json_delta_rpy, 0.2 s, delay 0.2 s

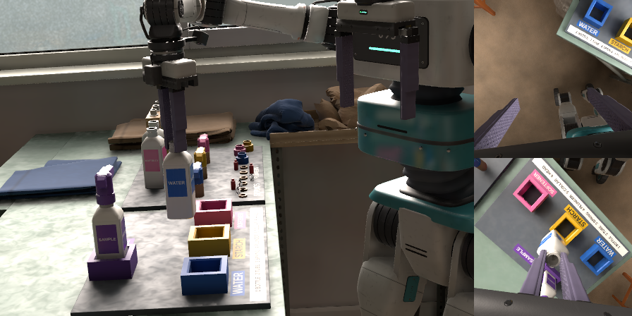R 525 -195 232, -1 0 -100, -1 100 0, 25. L 361 187 333, 0 0 -100, 0 -100 0, 128. Base. Camera 1236 1092 610, -53 -80 -27, -82 57 -6

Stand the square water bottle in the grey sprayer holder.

{"right": {"position": {"x": 15.4, "y": 45.0, "z": 4.4}, "rotation": {"roll": -0.4, "pitch": -0.2, "yaw": 0.7}, "grip": 0.15}}
